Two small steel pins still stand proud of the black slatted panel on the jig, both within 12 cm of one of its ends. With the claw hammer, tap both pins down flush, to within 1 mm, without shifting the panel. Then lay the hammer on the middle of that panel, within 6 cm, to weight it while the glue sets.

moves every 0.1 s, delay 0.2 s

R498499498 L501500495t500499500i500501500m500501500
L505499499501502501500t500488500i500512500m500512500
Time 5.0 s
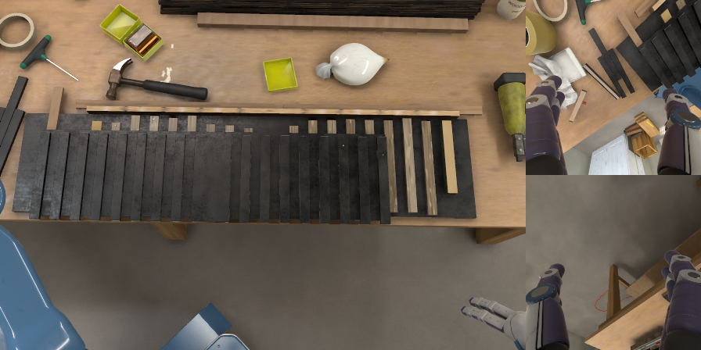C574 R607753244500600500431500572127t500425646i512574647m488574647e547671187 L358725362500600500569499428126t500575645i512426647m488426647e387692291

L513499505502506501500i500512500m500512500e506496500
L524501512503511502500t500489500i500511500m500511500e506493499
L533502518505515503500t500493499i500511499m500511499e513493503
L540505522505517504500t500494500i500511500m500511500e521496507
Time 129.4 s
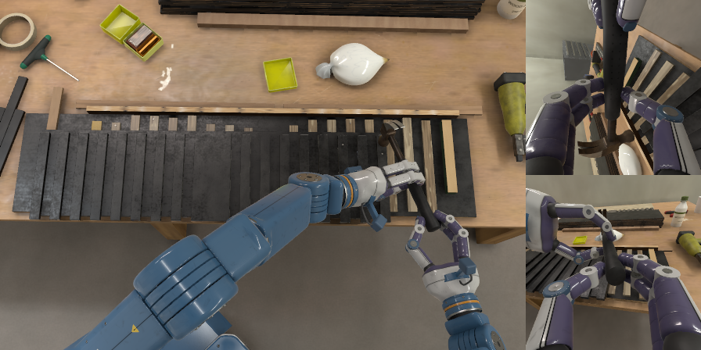C574 R577746295484526595599504515013t500484644i512514646m488512647e541674195 L569748316586545523460589476017t500517645i512483646m488483647e472666258

R489516494 L490515493498500501500
R496513496 L496511495
R498508498 L498506497
R498503498500501500500
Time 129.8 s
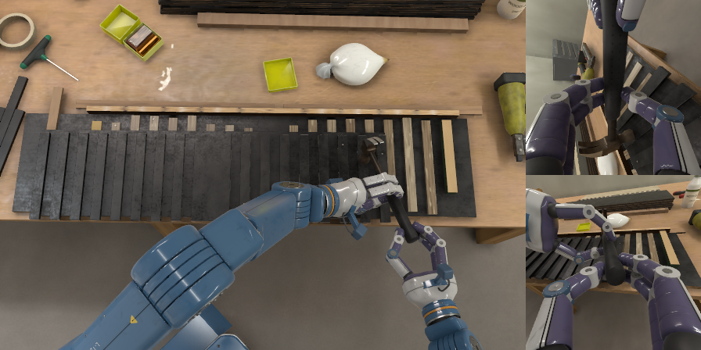C574 R569754292483534592599509515013t500484644i512514646m488512647e537673197 L561758312585549519458585469017t500518645i512483646m488483647e471666261

hold
hold
L498499498t500480490i500517493m500518492
Lt500491496i500508497m500509497
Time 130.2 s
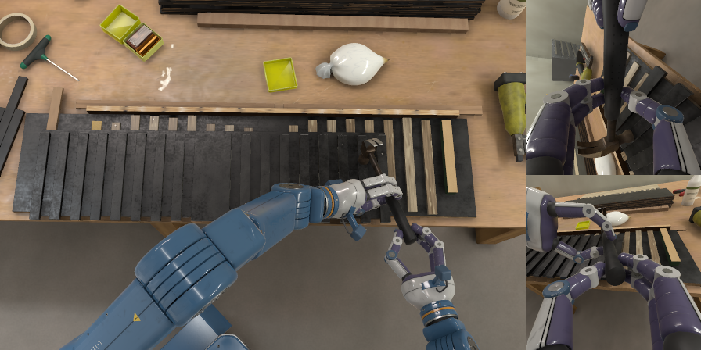C574 R569757291483534593599509514013t500484644i512514646m488512647e537674198 L561760312585549519457585469017t500518645i512483646m488483647e472667261

R498499499 L498499498t500501500i500499500m500499500
Lt500502500i500497500m500497500
Lt500504500i500495500m500496500
Lt500504500m500496500
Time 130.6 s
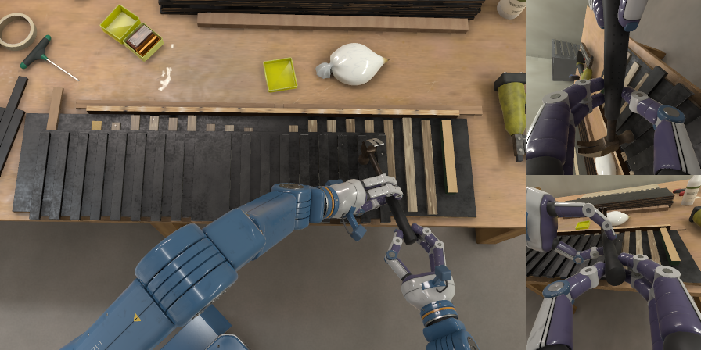C574 R569757291483534592599509514013t500484644i512514646m488512647e537674198 L561760312585549519458585469020t500519645i512481646m488482647e472668261

hold
Lm500497499
Lt500501500
hold
Li500499500
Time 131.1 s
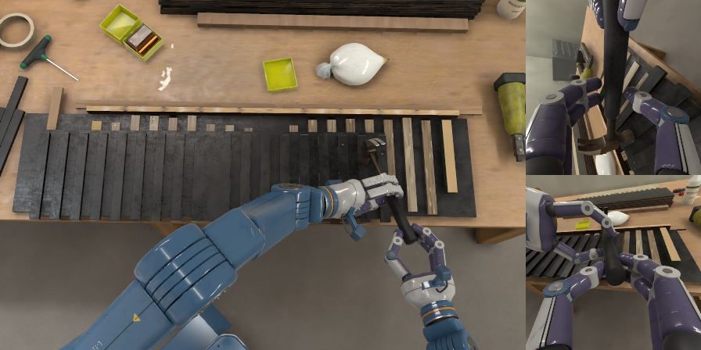C574 R569757291484534592599509514013t500484644i512514646m488512647e537674198 L561760312585549519458585469029t500523645i512477646m488478647e472668261

L498501500501500496500
L497502503502499490500t500501500
L496503507503498486500
L496503508504498486500
L495503507505499486500
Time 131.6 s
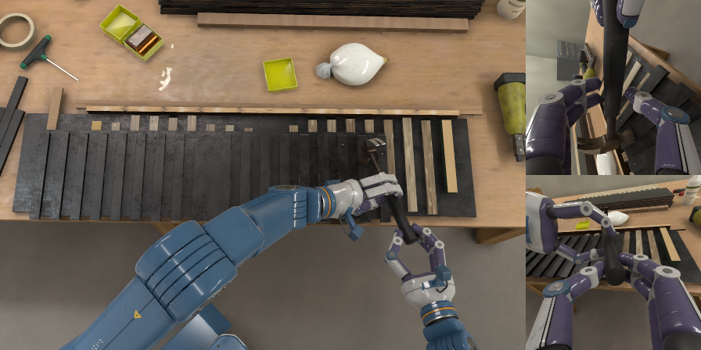C574 R569757291484534593599509514013t500484644i512514646m488512647e537674198 L561760312588544520463588470030t500524645i512476646m488476646e472669264

L495503507505499486500
L496502505503499490500
hold
L499499499
